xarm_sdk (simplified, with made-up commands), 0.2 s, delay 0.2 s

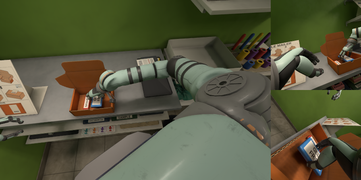R 445 -67 935, 18 -10 -98, 49 87 0, 52, tips 13 14 105, 17 79 105, 3 78 106. L 427 245 1050, 0 -71 -71, -85 37 -38, 22, tips 13 -22 105, 18 -56 105, 4 -57 105. Base. Head -35 56. Camera 55 -40 1525, 44 -32 -83, -58 -81 1
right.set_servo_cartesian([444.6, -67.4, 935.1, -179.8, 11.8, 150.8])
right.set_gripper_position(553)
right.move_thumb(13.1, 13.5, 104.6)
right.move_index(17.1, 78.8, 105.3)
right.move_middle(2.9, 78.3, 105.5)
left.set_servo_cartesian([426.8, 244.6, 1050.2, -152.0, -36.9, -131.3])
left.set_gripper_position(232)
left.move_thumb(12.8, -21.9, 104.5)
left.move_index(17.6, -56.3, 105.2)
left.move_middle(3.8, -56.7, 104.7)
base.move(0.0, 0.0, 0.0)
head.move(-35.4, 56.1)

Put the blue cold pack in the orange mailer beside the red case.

right.set_servo_cartesian([443.9, -69.2, 896.6, -179.8, 11.8, 151.3])
right.set_gripper_position(394)
right.move_thumb(13.6, 24.5, 102.6)
right.move_index(16.6, 73.3, 105.8)
right.move_middle(3.4, 72.3, 105.5)
left.set_servo_cartesian([426.7, 244.5, 1050.3, -152.0, -36.9, -131.3])
left.set_gripper_position(231)
left.move_thumb(12.7, -22.0, 104.5)
left.move_middle(3.8, -56.6, 104.7)
